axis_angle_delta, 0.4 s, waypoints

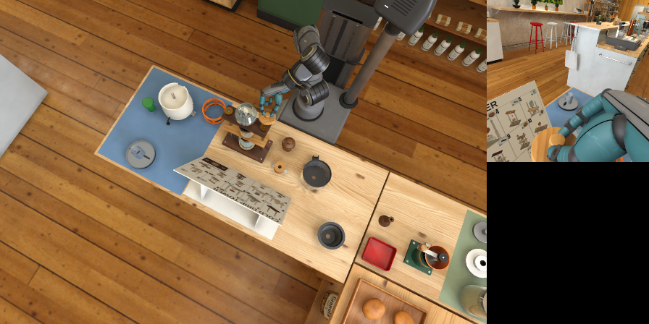R 374 -83 403, 58 15 -80, 25 -97 0, 5, tips 13 26 104, 14 51 105, 6 38 53. Base. Camera 784 72 1346, -23 -15 -96, -46 89 -3

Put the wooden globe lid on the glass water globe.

position: -5.7 -8.5 -0.2; rotation: -0.02 0.00 -1.00 4.1; gripper: 0.0; thumb: 0.1 1.4 -0.4; index: 0.2 -1.3 -0.5; middle: 0.0 0.0 0.0
base: 0.0 0.0 0.0
